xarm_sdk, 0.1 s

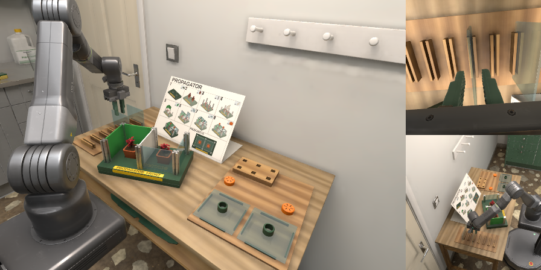R 524 370 113, 0 0 -100, 100 1 0, 24. Base. Camera -89 -568 600, 71 50 -50, 60 -80 4
arm.set_servo_cartesian([524.5, 369.6, 113.0, -180.0, 0.0, 90.7])
arm.set_gripper_position(188)
base.move(0.0, 0.0, 0.0)

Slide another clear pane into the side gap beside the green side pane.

arm.set_servo_cartesian([525.6, 369.6, 84.9, -180.0, 0.0, 90.7])
base.move(-0.2, 0.0, 0.0)
